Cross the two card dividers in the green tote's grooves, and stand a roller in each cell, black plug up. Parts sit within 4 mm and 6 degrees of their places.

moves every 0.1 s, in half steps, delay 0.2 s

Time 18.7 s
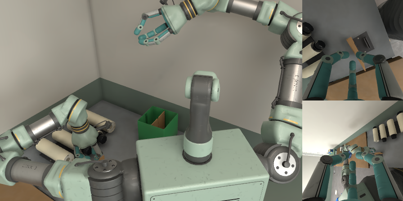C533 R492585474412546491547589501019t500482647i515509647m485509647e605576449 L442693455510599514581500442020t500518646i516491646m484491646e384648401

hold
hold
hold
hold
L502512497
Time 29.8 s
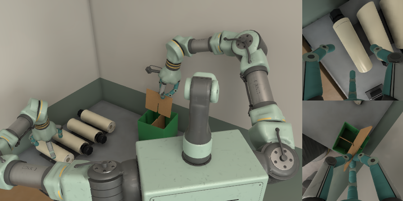C533 R511669520479597513551500586000t500490646i507504645m495503645e578595469 L390706486492595529557481580098t500557647i549471647m451471647e384650399

R504522495 L501552506
R506526495 L499558507
R506528495 L501558506
R506530495498500499500i491487492m510483490 L501554506t500495500i496502500m503502500
R498534499495500494500 L500542503i496503500m504502500
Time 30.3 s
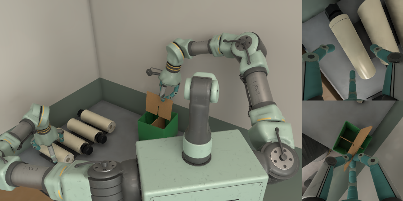C533 R511673520478597510551502586000t500490646i507504645m495503645e578597470 L390714487492595529557481580098t500557647i549471647m451471647e384653400

R490542503493498487500 L500530503500500500500i496503500
R485554506491498485500e446556524 L502516501t500498500i496503500m504502500
R487566507493500487500e453566527 Li496502500m504502500
R492576504e471568528 Lt500498500i496502500m504503500
R499582502e480564525 Lt500496500i496502500m504503500
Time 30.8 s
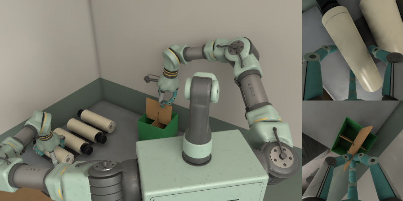C533 R510681520484599506550502586000t500490646i507503645m494503646e574602473 L389721488492595529557481580087t500552647i545475647m455474647e385656401

R501580498e488558521 Lt500495500i496502500m504503500
R502572497 Lt500495500i496502500m504502500
R502558497500500500500 Lt500501500i500501500m504502500
R502542497 Li501500500m501500500
R501524498 Lt500493499i492506499m508505499
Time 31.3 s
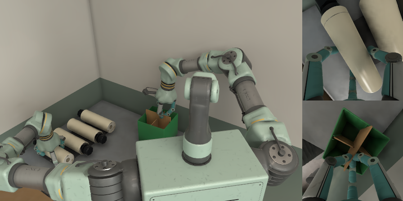C533 R509697521487599505551503586000t500490646i507503645m494503646e571613477 L390722488492595529557481580078t500549647i540476647m460477647e385657401

L501496498t500484497i482510496m516510495
Lt500479496i476514493m523514493
Rt500521487i492487492m510484489 Lt500480496i481513494m519513494
Lt500476495i486514495m516515494
Lt500477495i490515496m511515495
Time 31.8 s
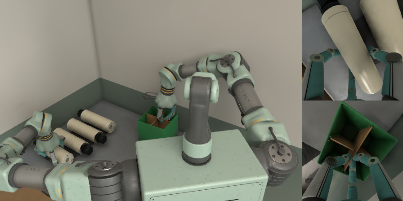C533 R509701521487599505551503586000t500490646i507503645m494503646e570617478 L389722488492595529557481580064t500548646i529478645m470479645e385657401

Rt500511494i495494496m506493495 L501484498i490516496m511516495
Rt500499500i499500500m500500501 L501462498
Rt500498500i501501500m499501500 L503434500t500478496i491517496m510517495
Rt500498500i503501500m497501500 L506404499
Rt500497499i504501499m497501499 L523388500503512500500i492517495m509517495
Ri503501500m497501500 L550384504508528496500
